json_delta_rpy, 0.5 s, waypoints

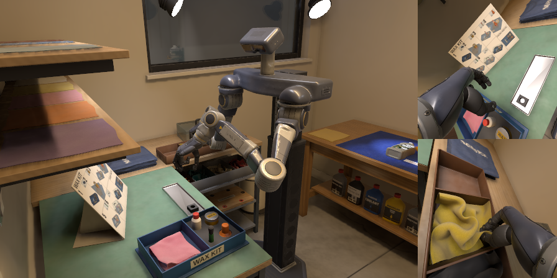R 60 -645 855, 0 0 -100, 80 -60 0, 0, tips 14 38 125, 26 49 125, 4 51 126, -10 42 56, -22 42 51. L 459 6 1040, 0 0 -100, -85 53 0, 40, tips 15 -19 124, 24 -74 126, 7 -75 125, -10 -40 66, -21 -39 59. Base. Camera 955 988 1576, -49 -80 -35, -85 53 -3

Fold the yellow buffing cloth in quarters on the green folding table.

{"right": {"position": {"x": 11.9, "y": 10.5, "z": 70.9}, "rotation": {"roll": -0.2, "pitch": -0.3, "yaw": -3.4}, "thumb": {"thumb_x": 3.8, "thumb_y": 26.6, "thumb_z": -10.7}, "index": {"index_x": -5.7, "index_y": -12.2, "index_z": -5.4}, "middle": {"middle_x": 1.1, "middle_y": -13.1, "middle_z": -7.4}, "ring": {"ring_x": -0.2, "ring_y": 0.2, "ring_z": -0.3}, "little": {"little_x": 0.6, "little_y": -0.8, "little_z": 0.2}}, "left": {"position": {"x": 0.0, "y": 0.2, "z": 0.0}, "thumb": {"thumb_x": 0.1, "thumb_y": 0.0, "thumb_z": 0.0}, "index": {"index_x": 0.0, "index_y": -0.1, "index_z": 0.0}, "middle": {"middle_x": 0.0, "middle_y": 0.2, "middle_z": 0.0}, "ring": {"ring_x": -0.1, "ring_y": -0.4, "ring_z": -0.3}, "little": {"little_x": 0.6, "little_y": 0.2, "little_z": -0.3}}, "base": {"forward": 0.0, "left": 0.1, "turn_left": 0.0}}
